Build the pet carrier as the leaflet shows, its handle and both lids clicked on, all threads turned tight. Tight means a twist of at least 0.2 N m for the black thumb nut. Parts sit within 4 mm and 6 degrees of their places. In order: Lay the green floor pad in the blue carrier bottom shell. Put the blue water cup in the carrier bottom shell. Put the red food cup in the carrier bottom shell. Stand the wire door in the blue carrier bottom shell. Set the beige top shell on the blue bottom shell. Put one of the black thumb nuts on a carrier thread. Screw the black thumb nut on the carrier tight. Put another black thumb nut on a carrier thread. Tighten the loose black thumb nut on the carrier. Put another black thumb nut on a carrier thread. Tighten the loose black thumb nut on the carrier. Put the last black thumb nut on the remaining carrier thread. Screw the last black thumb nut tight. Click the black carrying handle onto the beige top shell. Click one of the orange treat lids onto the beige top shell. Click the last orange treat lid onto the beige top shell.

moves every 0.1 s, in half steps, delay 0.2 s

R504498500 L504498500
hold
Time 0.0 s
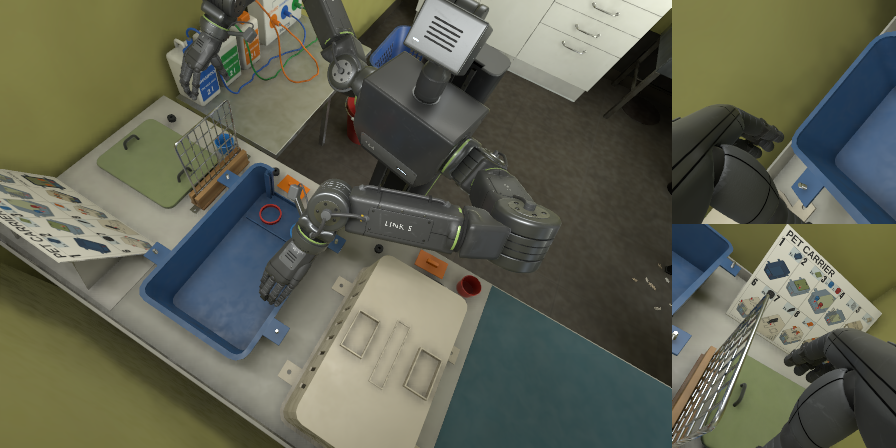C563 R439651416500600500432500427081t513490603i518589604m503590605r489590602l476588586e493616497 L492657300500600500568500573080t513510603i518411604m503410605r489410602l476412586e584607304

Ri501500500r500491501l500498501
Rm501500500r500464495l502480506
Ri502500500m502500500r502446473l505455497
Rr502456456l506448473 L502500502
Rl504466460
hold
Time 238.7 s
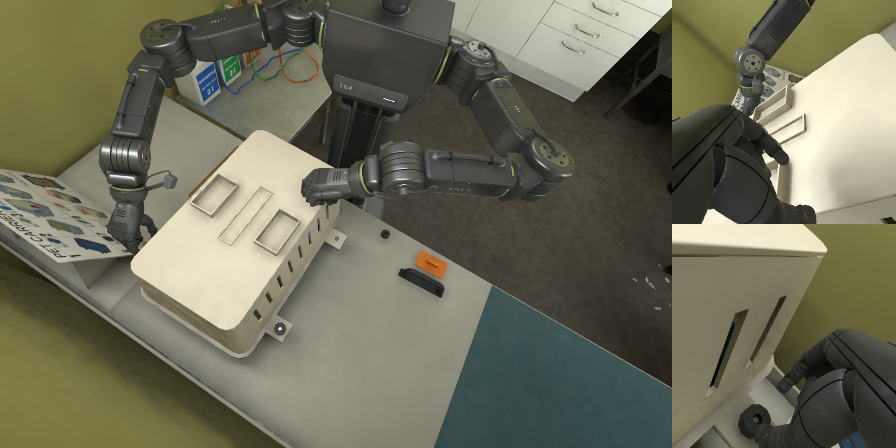C563 R416680322511599489475492403019t512517604i512561605m506537562r492534555l482534549e420635424 L517646340484599503595516475025t512487605i513435605m505463563r492466555l482468550e617619346

Rl500499501 L619588544497540488500e581542539
L605612539497534490500e569544539
L591628534497530492500e555544536
L582638530497526492500
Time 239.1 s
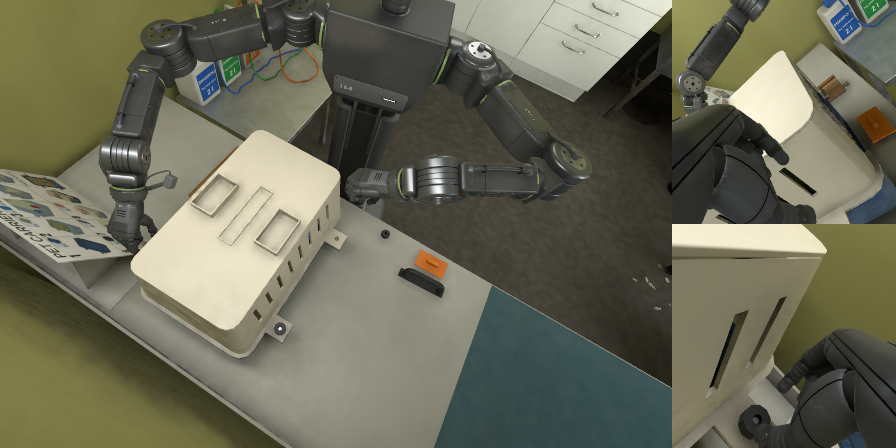C563 R416680322511599489475492403019t512517604i512561605m506537562r492534555l482533550e420634424 L535657347490599504589511456025t512487605i513435605m505463563r492466555l482468550e631626352

L576642529497524492500
L574644529498524494500
L574644529496524494500
L574640527496522494500e526538530
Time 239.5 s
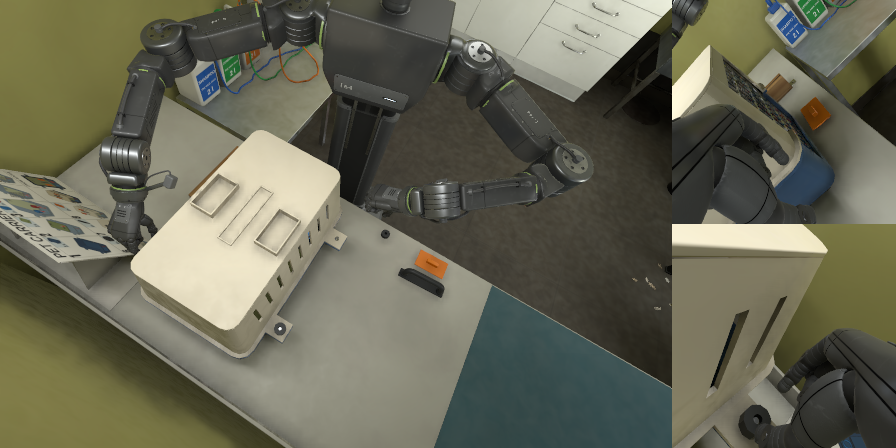C563 R416680322511599489475492403019t512517604i512561605m506537562r492534555l482533550e420634424 L549680351494600503582507443025t512487605i513435605m505463563r492466555l482468550e639634359

L570630525496522494500
L558610522496518496500
L543582517498514496500
L529552512498508498500
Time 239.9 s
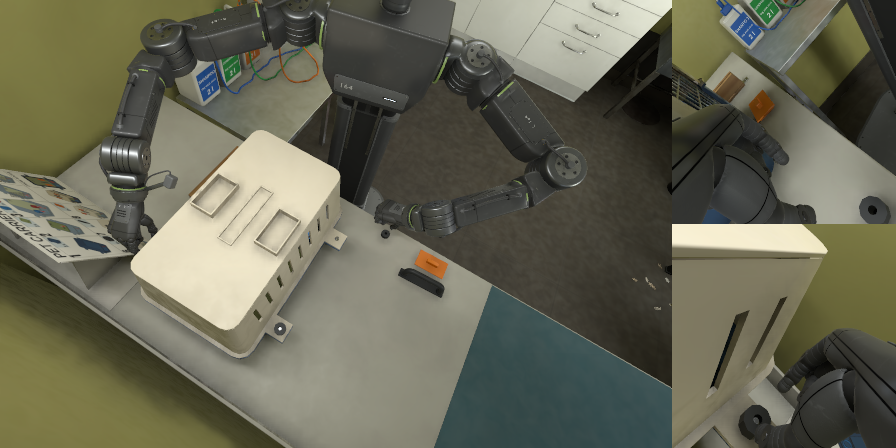C563 R416680322511599489475492403019t512517604i512561605m506537562r492534555l482533550e420634424 L562705356497600502573503431025t512487605i513435605m505463563r492466555l482468550e643641364

hold
hold
hold
hold
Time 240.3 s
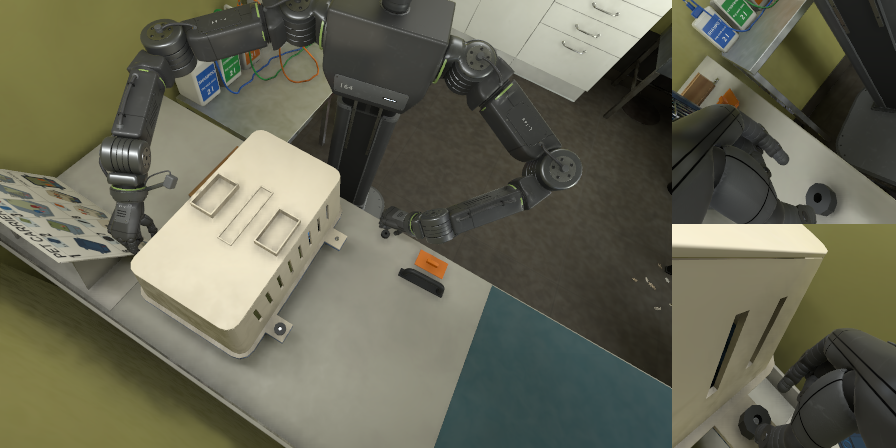C563 R416680322511599489475492403019t512517604i512561605m506537562r492534555l482533550e420634424 L565712357498600501570502429025t512487605i513435605m505463563r492466555l482468550e644642365

hold
hold
L500500500
R500496504 L498500500
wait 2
R502498502
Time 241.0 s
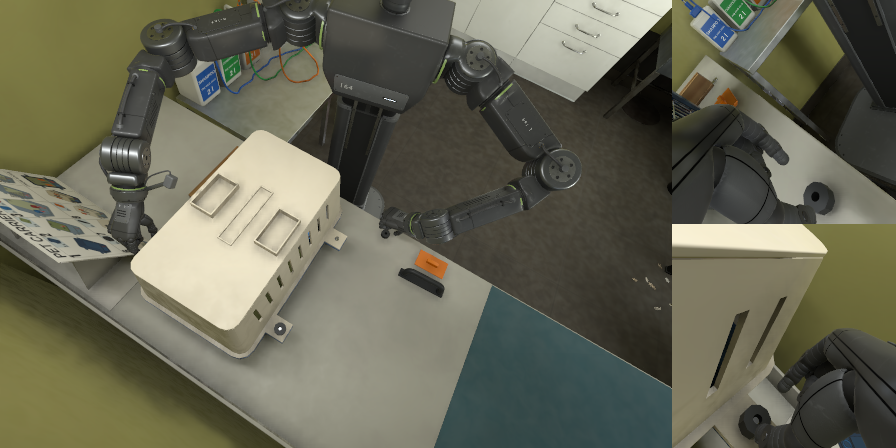C563 R416680322511599489475492403019t512517604i512561605m506537562r492534555l482533550e420634424 L565712357498600501570502429025t512487605i513435605m505463563r492466555l482468550e644643365

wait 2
L502510500
L504522500
L504540500
L502552500
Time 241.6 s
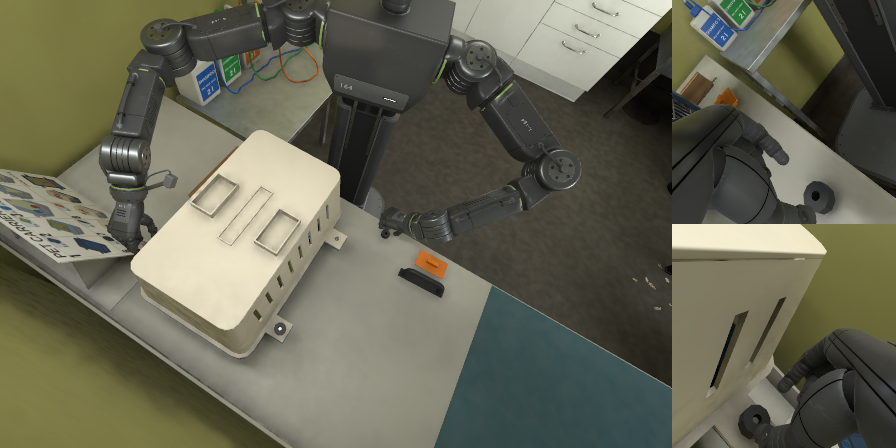C563 R416680322511599489475492403019t512517604i512561605m506537562r492534555l482533550e420634424 L565713357498600501570502429025t512487605i513435605m505463563r492466555l482468550e643643365

L502550500
L502538500
hold
L500508502
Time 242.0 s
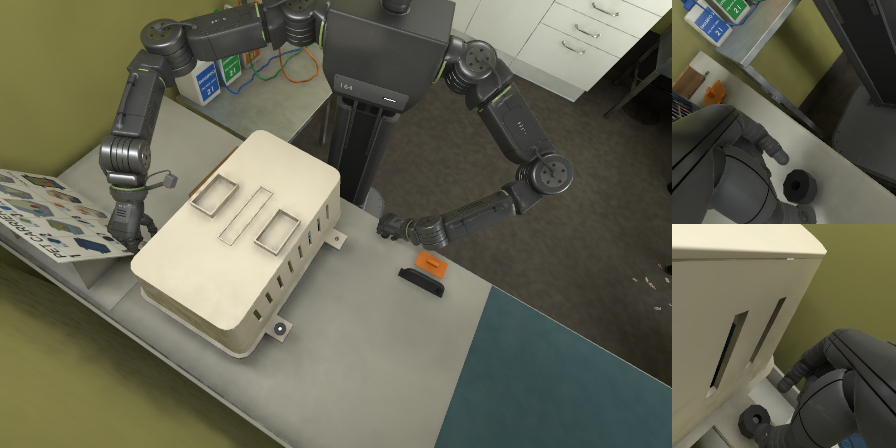C563 R416680322511599489475492403019t512517604i512561605m506537562r492534555l482533550e420634424 L565722356498600501570502429025t512487605i513435605m505463563r492466555l482468550e641647365

hold
hold
hold
Rt500501500 Lt500495500i500505500
Lt500490500i500511500
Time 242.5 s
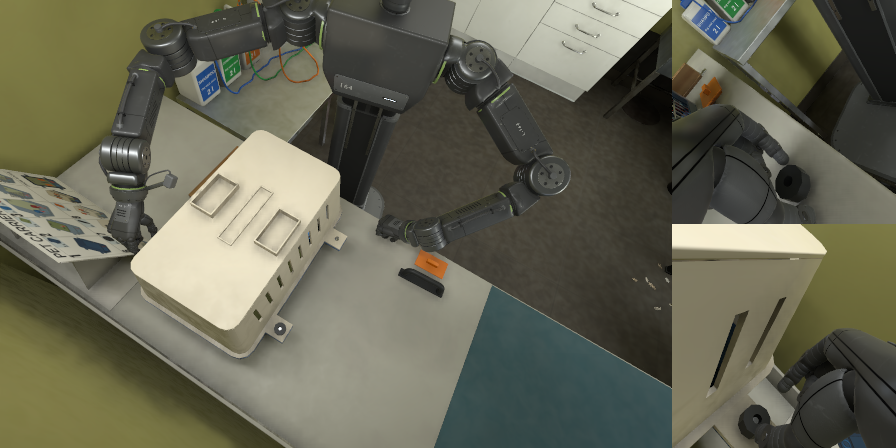C563 R416680322511599489475492403019t512517604i512561605m506537562r492534555l482533550e420634424 L565722356498600501570502429025t512487605i513435605m505463563r492466555l482468550e641647365

Lt500496499i500504500
Lt501493499i501506499m500500499
Lt500498500i500502500m499500500
Lt500497500i500504500
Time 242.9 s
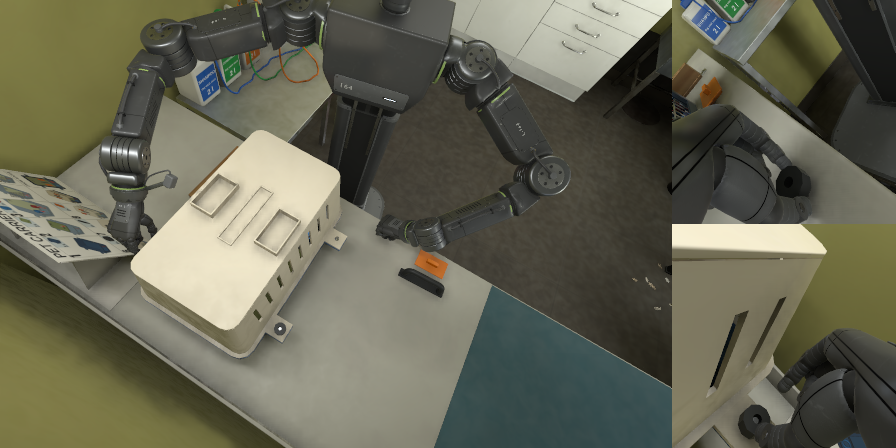C563 R416680322511599489475492403018t513518604i512561605m506537562r492534555l482533550e420634424 L565722356498600501570502429013t513479604i513443605m505463562r492466555l482468550e641647365

Li500502500
Lt501492498i501508498m500500498r500500499l500499499
Lt502487496i502513496m501500497r500500497l501500498
Lt502487496
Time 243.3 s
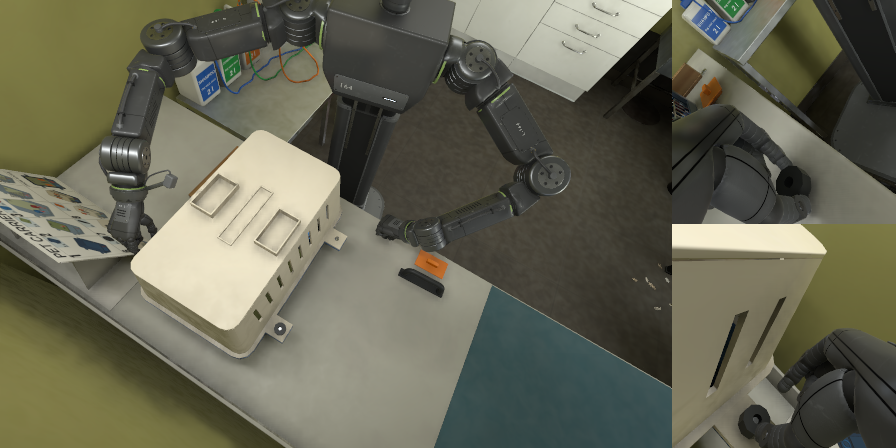C563 R416680322511599489475492403018t513518604i512561605m506537562r492534555l482533550e420634424 L565722356498600501570502429011t512478604i513444605m505464561r492466555l482467549e641647365

R500496506 L502496502t501485496i502515496m500500497l501500498
R497492514 L502490502t501486496r500500498l501500498
R490490529 L502480502m500500497r500500498
R483492547 L500468502r500500498l500500498
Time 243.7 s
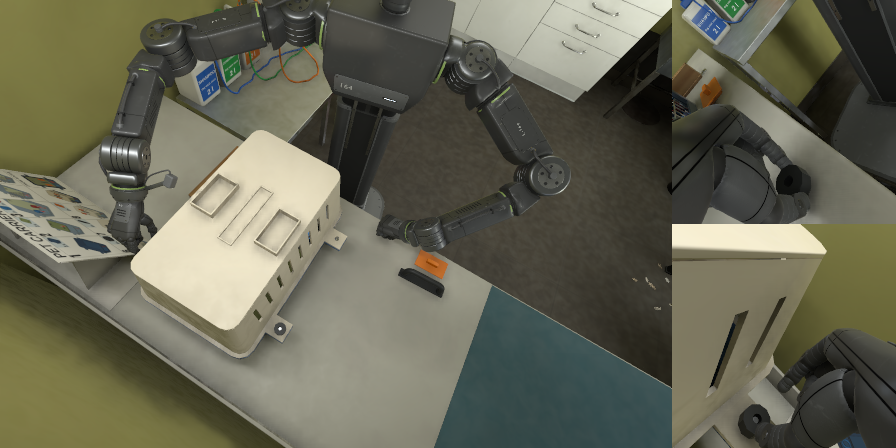C563 R415680323511599489475492403018t513518604i512561605m506537562r492534555l482533550e420634425 L565722356498600501570502429010t512477604i513445605m505463558r492466552l483467547e641647365

R480496556 L500462502e506478496
R481500551 L500462502m500500498r500500498l500500498
R487502537 L502472502
hold
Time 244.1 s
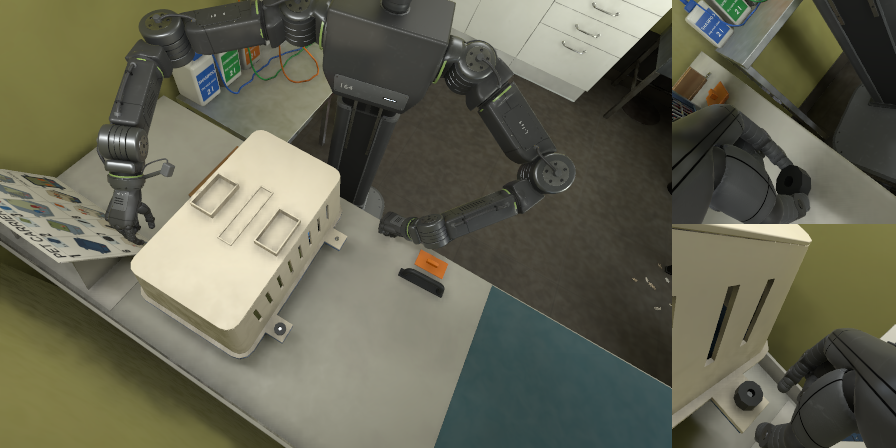C563 R413679330511599489475492404018t513518604i512561605m506537562r492534555l482533550e417633432 L565717357498600501570502429010t512477604i513445605m506463556r492466550l482467545e643644364

R499500508 Lm500499498r500499498l500499499
hold
hold
R502494502 L500496502
R502486502e500486498 L500488502r499499499l500499500e496490498
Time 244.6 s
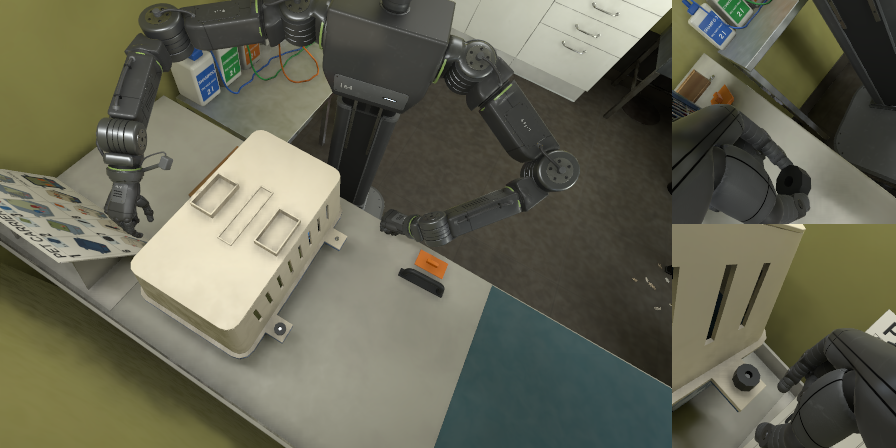C563 R411680332511599489475492403018t513518604i512561605m506537562r492534555l482533550e417632435 L565715356498600501570502429011t512477604i513445605m505462553r492465547l482466543e643643365

R502474502e500474496 L500474500e496476498
R502458502e500458496 L502460500e496460498
R502446502e500450498 L502446502e498450498
R502436502e500446498 L502436502e500446500
